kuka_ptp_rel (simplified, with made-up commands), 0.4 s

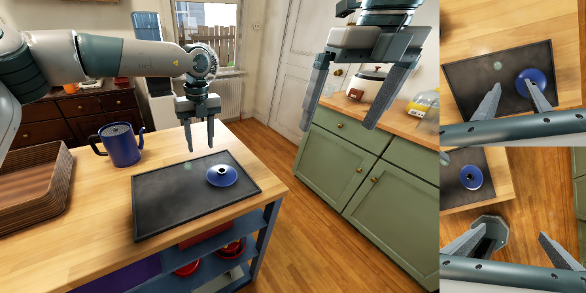R joints 147 48 -113 111 -49 98 -122, 449 -268 300, 0 0 -100, 0 -100 0, 128. L joints 116 16 -106 87 -65 84 -97, 622 33 134, 0 1 -100, 30 -95 -1, 57. Torso joints 605. Base. Camera 143 -6 467, 81 -4 -58, -5 -100 0

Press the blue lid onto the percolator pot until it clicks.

R: PTP_REL {A1 0.02, A2 -0.08, A3 0.02, A4 0.01, A5 0.04, A6 -0.02, A7 0.07}
L: PTP_REL {A1 -2.60, A2 -5.65, A3 -0.77, A4 0.56, A5 -1.67, A6 -3.99, A7 5.64}
